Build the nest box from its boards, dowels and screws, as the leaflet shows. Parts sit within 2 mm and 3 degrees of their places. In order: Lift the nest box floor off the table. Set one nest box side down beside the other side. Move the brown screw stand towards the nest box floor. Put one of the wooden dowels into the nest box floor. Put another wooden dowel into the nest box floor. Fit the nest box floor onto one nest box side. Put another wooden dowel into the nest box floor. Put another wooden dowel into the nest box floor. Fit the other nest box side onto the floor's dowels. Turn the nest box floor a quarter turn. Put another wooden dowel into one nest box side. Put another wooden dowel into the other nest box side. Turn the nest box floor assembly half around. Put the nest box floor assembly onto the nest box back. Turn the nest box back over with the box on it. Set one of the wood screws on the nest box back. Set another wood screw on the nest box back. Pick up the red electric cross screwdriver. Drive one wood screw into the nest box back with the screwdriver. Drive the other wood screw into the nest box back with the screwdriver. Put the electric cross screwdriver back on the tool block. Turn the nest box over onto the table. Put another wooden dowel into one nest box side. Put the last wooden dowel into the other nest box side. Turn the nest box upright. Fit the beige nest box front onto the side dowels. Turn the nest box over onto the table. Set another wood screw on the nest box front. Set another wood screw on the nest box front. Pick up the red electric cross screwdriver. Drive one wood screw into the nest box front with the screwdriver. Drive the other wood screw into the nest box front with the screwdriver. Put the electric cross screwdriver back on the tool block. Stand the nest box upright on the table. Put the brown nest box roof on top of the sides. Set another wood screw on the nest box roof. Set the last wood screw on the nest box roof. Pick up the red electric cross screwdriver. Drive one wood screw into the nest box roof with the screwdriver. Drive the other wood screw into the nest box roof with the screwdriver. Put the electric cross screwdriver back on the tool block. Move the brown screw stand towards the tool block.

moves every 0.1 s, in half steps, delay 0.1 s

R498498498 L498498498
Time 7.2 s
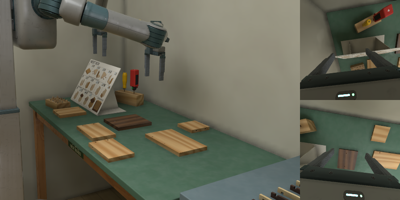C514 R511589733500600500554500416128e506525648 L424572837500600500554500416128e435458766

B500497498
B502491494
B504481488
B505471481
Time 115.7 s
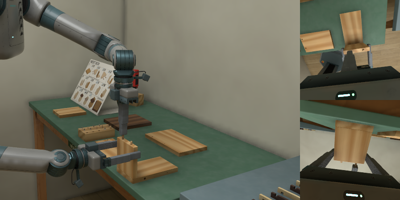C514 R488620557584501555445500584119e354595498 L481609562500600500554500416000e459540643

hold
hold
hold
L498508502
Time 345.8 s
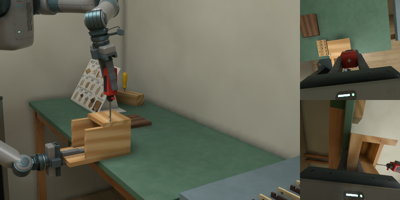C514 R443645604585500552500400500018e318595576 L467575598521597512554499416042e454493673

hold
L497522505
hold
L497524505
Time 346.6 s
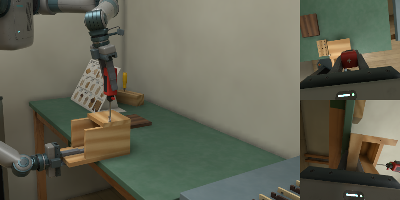C514 R443645604585500552500400500018e318595576 L467575598521597512554499416042e454493673

L497528505
hold
L497530505
hold
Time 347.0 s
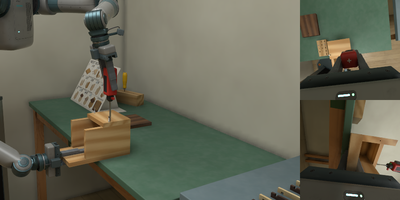C514 R443645604585500552500400500018e318595576 L467575598521597512554499416042e454493673

hold
hold
hold
hold
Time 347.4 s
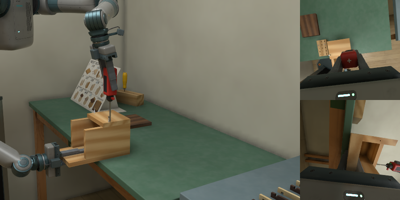C514 R443645604585500552500400500018e318595576 L467575598521597512554499416042e454494673

hold
hold
hold
hold
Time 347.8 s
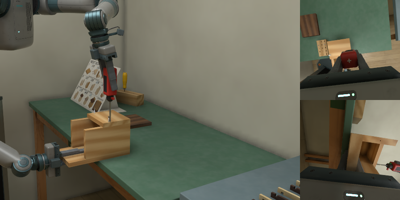C514 R443645604585500552500400500018e318595576 L467575598521597512554499416042e454494673

hold
L497528505
L499526504
hold
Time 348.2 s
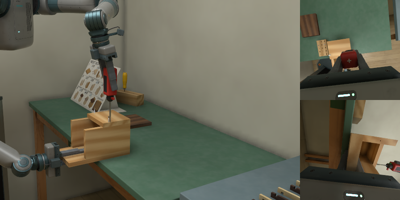C514 R443645604585500552500400500018e318595576 L467575598521597512554499416042e454494673

hold
hold
L497528505
hold
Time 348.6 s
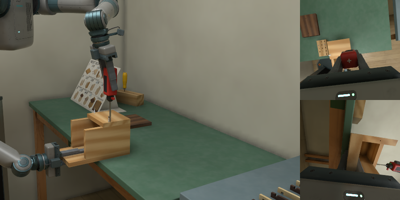C514 R443645604585500552500400500018e318595576 L467575598521597512554499416042e454494673

hold
L497530505
hold
hold
